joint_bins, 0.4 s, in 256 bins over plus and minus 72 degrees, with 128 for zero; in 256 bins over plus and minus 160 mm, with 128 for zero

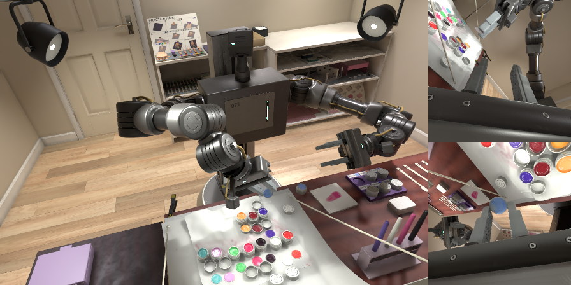R joints 119 30 -101 80 -64 49 1, 577 -131 120, -7 61 -79, -41 -74 -53, 26. L joints 75 43 -58 104 -27 32 128, 537 62 150, -3 -100 0, -71 2 71, 37. Torso joints 397. Base. Camera 1029 -355 623, -81 17 -57, 26 96 -8

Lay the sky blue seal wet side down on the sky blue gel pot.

88 144 171 164 167 97 180 54 128 128 128 128 128 128 128 86 128 128 128 128
